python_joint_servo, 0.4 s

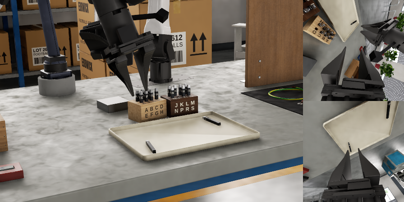R joints 31 40 56 62 90 47, 473 -12 103, 31 20 -93, 23 93 28, 25. L joints 60 -10 133 7 116 -87, 345 36 146, 72 -38 -58, 35 -52 78, 40. Camera 1297 -476 330, -83 50 -26, 52 85 -3
right.servo_j([0.543, 0.702, 0.970, 1.090, 1.562, 0.818])
right.gripper.move(0.025)
left.servo_j([1.043, -0.171, 2.319, 0.121, 2.016, -1.520])
left.gripper.move(0.040)

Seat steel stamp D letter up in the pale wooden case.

right.servo_j([0.577, 0.923, 0.714, 1.076, 1.958, 0.801])
left.gripper.move(0.039)
